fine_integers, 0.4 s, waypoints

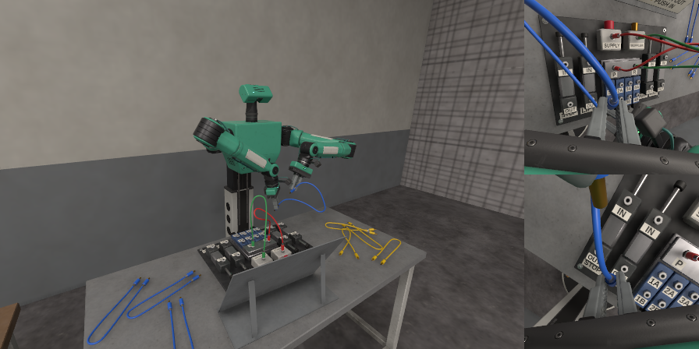R 411 -66 183, 3 21 -98, 66 -74 -14, 13. L 490 -23 300, 6 -48 -87, -19 -86 46, 13. Base. Camera 1347 -788 706, -79 53 -29, 56 83 1
41100,-6610,18293,-27633,-10337,-1575,1258,48977,-2308,29959,26304,-2355,1512,1267,0,0,0

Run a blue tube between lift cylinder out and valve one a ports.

41930,-13070,17097,-25064,-14084,-3035,0,46006,-5179,25047,25288,-7751,4181,0,-8,22,3
